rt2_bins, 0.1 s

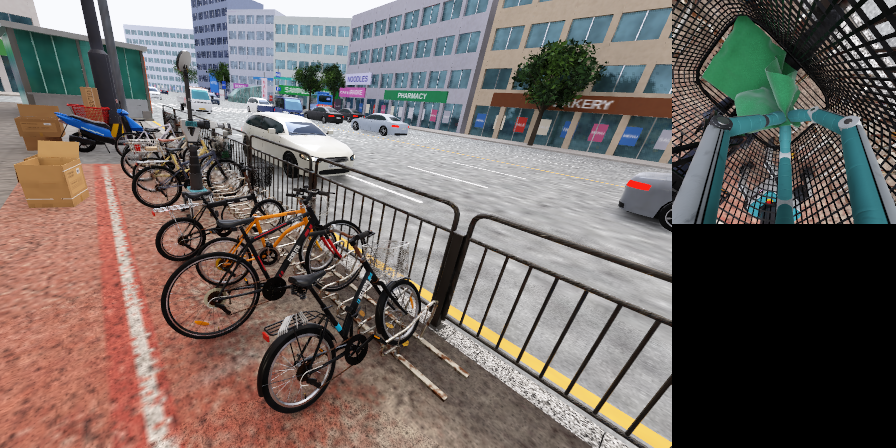R 533 -621 826, 2 -1 -100, -97 -26 -1, 3, tips 0 -3 199, 8 7 200, -8 6 200. Base. Camera -4277 900 1707, 70 -59 -39, -61 -79 9

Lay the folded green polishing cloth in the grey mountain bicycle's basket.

0 122 129 122 129 135 125 238 128 128 128 128 128 128 128 128 128 128 128 128
